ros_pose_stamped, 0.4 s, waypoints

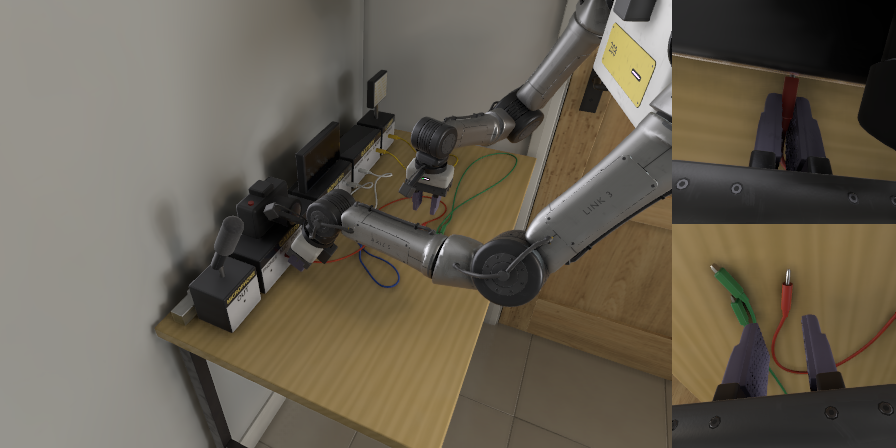R 373 -73 851, 0 0 -100, 96 -30 0, 30. L 631 129 824, 46 -14 -88, -29 -96 0, 8. Base. Camera 413 824 1493, 15 -77 -62, -98 -17 -2
right_pose: {position: {x: 0.3732, y: -0.0732, z: 0.8509}, orientation: {x: -0.805, y: -0.593, z: 0.000, w: 0.001}}
right_gripper: {position: 0.0303}
left_pose: {position: {x: 0.6306, y: 0.1292, z: 0.8240}, orientation: {x: 0.958, y: -0.144, z: 0.247, w: 0.037}}
left_gripper: {position: 0.0081}
base: {forward: 0.0000, left: 0.0000, turn_left: 0.000}

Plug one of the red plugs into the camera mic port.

right_pose: {position: {x: 0.3762, y: -0.0741, z: 0.8518}, orientation: {x: -0.805, y: -0.593, z: -0.001, w: 0.000}}
left_pose: {position: {x: 0.6426, y: 0.1257, z: 0.8307}, orientation: {x: 0.954, y: -0.143, z: 0.262, w: 0.039}}
left_gripper: {position: 0.0004}
base: {forward: 0.0001, left: -0.0001, turn_left: 0.000}
